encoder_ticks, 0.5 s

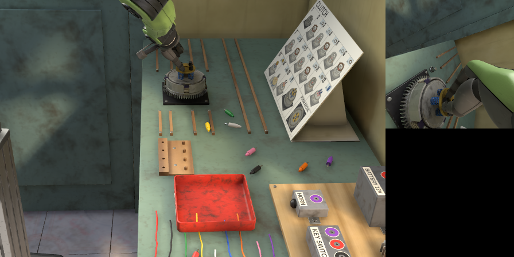R joints -35 57 96 -18 19, 354 -501 106, 22 -50 -84, 93 38 2, 1, tips 15 35 125, 16 58 125, 7 43 69, -10 41 61. Torso joints 917. Base. Camera -1140 -619 814, 85 4 -53, 7 -100 3
1647,2694,3136,1849,2262,1,15,35,125,16,58,125,7,43,69,-10,41,61,917,0,0,2048

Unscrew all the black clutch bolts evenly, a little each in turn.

1682,2680,3190,1663,2402,4,15,33,124,16,61,125,7,43,67,-10,42,59,917,0,0,2048
